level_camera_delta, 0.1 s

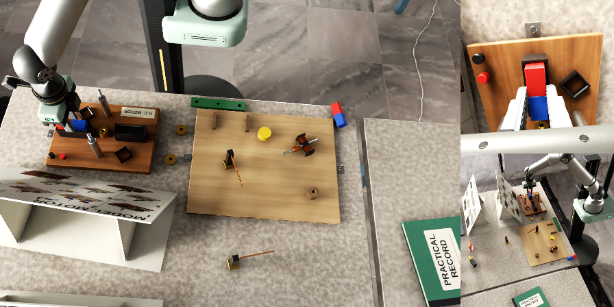R -339 859 491, 1 100 0, 5 0 100, 22. Base. Camera 923, 6 90 44, 100 -6 0

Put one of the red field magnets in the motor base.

R500499500500500500478
